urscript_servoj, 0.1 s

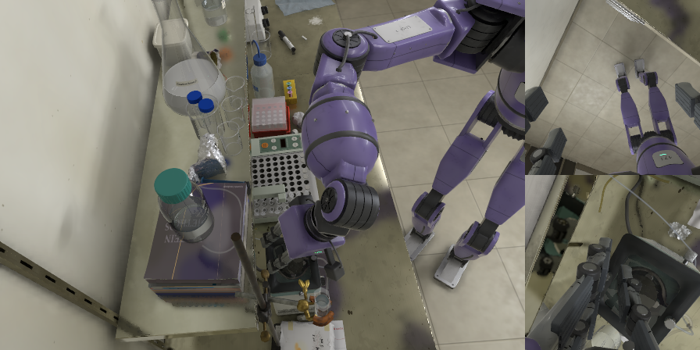R joints 118 54 -83 71 -110 94 -17, 769 -228 1078, 28 -43 -86, -79 40 -46, 15. L joints 155 72 -90 101 129 -103 64, 477 110 1302, 0 0 -100, 0 -100 0, 128. Torso joints 435. Camera 961 14 1787, -36 -45 -82, -67 74 -11
servoj([2.0656, 0.9350, -1.4449, 1.2377, -1.9200, 1.6417, -0.3009]) # right
rq_move(225) # right
servoj([2.7061, 1.2529, -1.5718, 1.7567, 2.2435, -1.7893, 1.1102]) # left
rq_move(0) # left
set_torso([0.435])

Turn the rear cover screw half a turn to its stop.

servoj([2.0912, 1.0302, -1.4381, 1.4518, -1.9328, 1.6473, -0.3228]) # right
rq_move(145) # right
servoj([2.7070, 1.2508, -1.5715, 1.7562, 2.2438, -1.7891, 1.1120]) # left
